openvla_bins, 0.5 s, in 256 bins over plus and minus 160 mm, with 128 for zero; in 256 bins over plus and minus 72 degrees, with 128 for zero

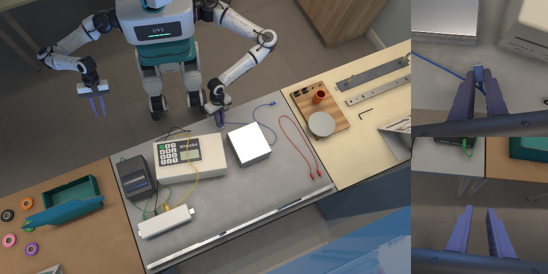R -498 -113 1376, -4 71 70, -95 19 -25, 24. L 76 -71 1494, 11 59 80, -82 51 -26, 16. Base. Camera 1458, -1 -34 -94

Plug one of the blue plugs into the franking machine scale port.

128 128 128 128 128 128 48 89 156 130 120 152 162 16 128 128 128
